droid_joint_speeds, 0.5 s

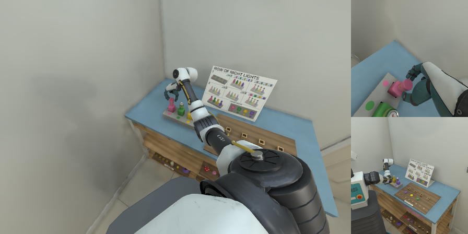R joints 42 23 72 42 -86 -37, 602 -350 150, 0 -1 -100, 83 55 0, 39, tips 15 20 124, 24 74 125, 6 74 125, -10 41 66, -21 39 60. Torso joints 440. Base. Head -32 49. Camera 59 -46 680, 56 -34 -76, -52 -85 0

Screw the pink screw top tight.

[0.29, -0.01, -0.49, 0.15, -0.20, -0.72, 0.86, -0.001, 0.008, 0.000, 0.000, -0.011, 0.000, 0.000, -0.012, 0.000, 0.000, 0.000, 0.000, 0.000, 0.000, 0.000, 0.000, 0.000, 0.000, 0.000, 0.00, 0.00]
